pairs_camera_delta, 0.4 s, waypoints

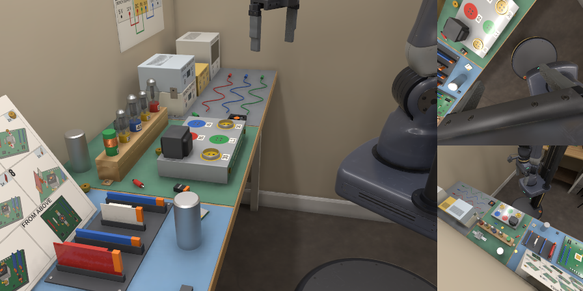R 123 -236 828, 1 88 48, 72 -34 60, 110. Base. Camera 517, -2 -88 -48

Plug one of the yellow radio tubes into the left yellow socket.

position x=-5 y=+2 z=+0 rotation rx=+0.0 ry=+0.1 rz=-0.2 | base forward=+39 left=+72 turn_left=+0.0
